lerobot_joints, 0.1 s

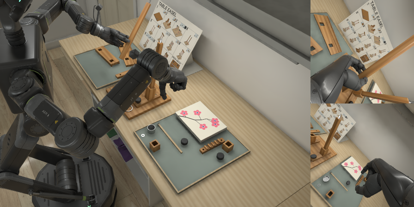R joints 106 64 -78 89 99 -78 -3, 504 -340 1192, 0 1 -100, 87 50 1, 26, tips 15 18 124, 15 75 126, 6 44 74, -10 40 66, -21 39 60. L joints 92 64 -92 141 32 -68 -167, 457 151 1119, 68 -71 -18, -50 -63 59, 14, tips 16 -33 124, 24 -62 125, 5 -61 124, -10 -43 56, -22 -42 51. Torso joints 329. Base. Camera 237 -1059 1887, 20 68 -70, 96 -28 0
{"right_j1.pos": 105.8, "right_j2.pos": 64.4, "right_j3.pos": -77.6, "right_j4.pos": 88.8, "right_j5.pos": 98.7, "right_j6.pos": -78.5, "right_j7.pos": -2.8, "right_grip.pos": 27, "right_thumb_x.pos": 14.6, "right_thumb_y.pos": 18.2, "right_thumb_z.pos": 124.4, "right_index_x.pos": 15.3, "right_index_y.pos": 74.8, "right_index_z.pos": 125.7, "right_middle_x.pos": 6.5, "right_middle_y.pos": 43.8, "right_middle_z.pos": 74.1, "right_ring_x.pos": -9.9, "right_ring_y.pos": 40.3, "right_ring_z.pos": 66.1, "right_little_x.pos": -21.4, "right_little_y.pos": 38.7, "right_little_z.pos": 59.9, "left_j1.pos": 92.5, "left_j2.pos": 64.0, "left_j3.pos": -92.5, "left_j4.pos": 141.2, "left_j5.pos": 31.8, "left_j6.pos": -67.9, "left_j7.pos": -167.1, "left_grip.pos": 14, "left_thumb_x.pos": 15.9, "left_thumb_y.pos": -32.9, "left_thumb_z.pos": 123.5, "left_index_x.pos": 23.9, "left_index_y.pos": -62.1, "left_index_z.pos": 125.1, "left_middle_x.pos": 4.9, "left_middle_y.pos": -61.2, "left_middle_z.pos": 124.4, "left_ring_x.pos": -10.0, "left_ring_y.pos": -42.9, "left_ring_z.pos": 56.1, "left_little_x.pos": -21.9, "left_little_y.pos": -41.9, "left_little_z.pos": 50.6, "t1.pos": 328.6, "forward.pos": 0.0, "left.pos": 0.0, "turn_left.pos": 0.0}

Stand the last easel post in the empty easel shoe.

{"right_j1.pos": 105.8, "right_j2.pos": 64.4, "right_j3.pos": -77.6, "right_j4.pos": 88.8, "right_j5.pos": 98.7, "right_j6.pos": -78.5, "right_j7.pos": -2.8, "right_grip.pos": 27, "right_thumb_x.pos": 14.8, "right_thumb_y.pos": 18.4, "right_thumb_z.pos": 124.4, "right_index_x.pos": 15.4, "right_index_y.pos": 75.3, "right_index_z.pos": 125.7, "right_middle_x.pos": 6.5, "right_middle_y.pos": 43.8, "right_middle_z.pos": 74.2, "right_ring_x.pos": -9.9, "right_ring_y.pos": 40.4, "right_ring_z.pos": 66.1, "right_little_x.pos": -21.1, "right_little_y.pos": 38.6, "right_little_z.pos": 60.0, "left_j1.pos": 90.4, "left_j2.pos": 65.2, "left_j3.pos": -93.2, "left_j4.pos": 137.0, "left_j5.pos": 23.3, "left_j6.pos": -55.1, "left_j7.pos": -172.8, "left_grip.pos": 0, "left_thumb_x.pos": 18.2, "left_thumb_y.pos": -64.0, "left_thumb_z.pos": 109.5, "left_index_x.pos": 21.5, "left_index_y.pos": -46.0, "left_index_z.pos": 119.1, "left_middle_x.pos": 4.9, "left_middle_y.pos": -46.1, "left_middle_z.pos": 116.5, "left_ring_x.pos": -10.1, "left_ring_y.pos": -42.8, "left_ring_z.pos": 56.0, "left_little_x.pos": -21.5, "left_little_y.pos": -41.9, "left_little_z.pos": 50.5, "t1.pos": 328.6, "forward.pos": 0.2, "left.pos": -0.1, "turn_left.pos": 0.0}
